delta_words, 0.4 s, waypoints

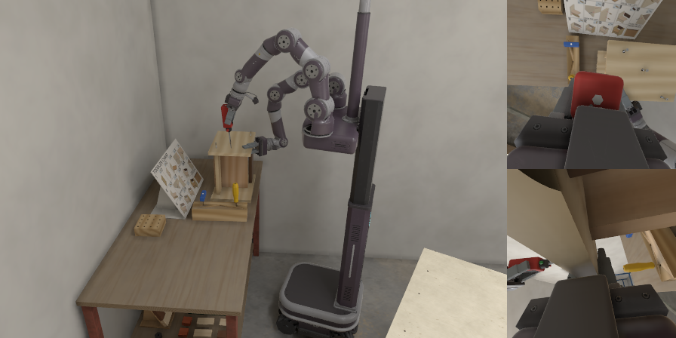R -45 861 1919, -87 0 -49, 0 100 0, 22. L -115 648 1793, -31 95 8, 20 -2 98, 46. Base. Camera 1908, 0 45 89, 100 0 0

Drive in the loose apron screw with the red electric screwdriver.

R left 1 up 2 away 1 tipaway 1 ccw 1 close 22 L left 50 up 6 away 88 cw 8 tipleft 4 close 10 B500500500
